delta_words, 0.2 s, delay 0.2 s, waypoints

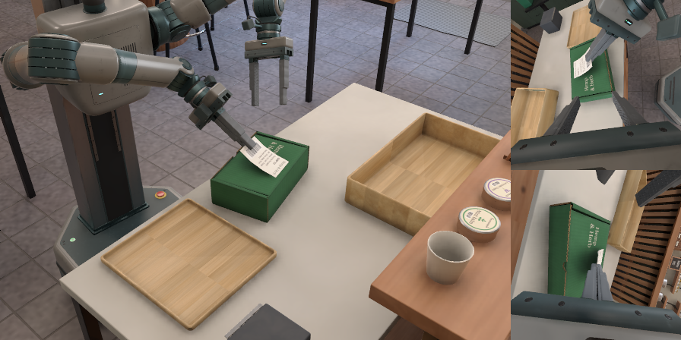R -20 802 1158, 71 59 -38, 52 -81 -28, 0. L 33 756 1302, 0 82 -57, -84 31 44, 77. Base. Camera 927, 0 61 80, 100 1 0

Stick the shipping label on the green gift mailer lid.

R left 6 down 26 away 3 tipaway 0 open 1 L right 0 tipaway 0 B499501500
